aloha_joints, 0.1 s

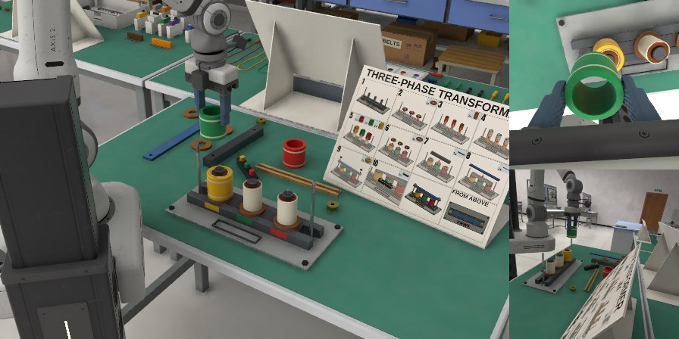R joints 65 0 132 1 48 -16, 207 -305 1031, 1 0 -100, -75 -66 -1, 59. Torso joints 505. Base. Camera -971 -178 1620, 84 -16 -52, -18 -98 0
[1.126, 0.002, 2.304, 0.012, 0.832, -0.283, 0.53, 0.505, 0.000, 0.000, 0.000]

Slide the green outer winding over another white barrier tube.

[1.299, 0.081, 2.273, -0.003, 0.782, -0.489, 0.43, 0.505, 0.000, 0.000, 0.000]
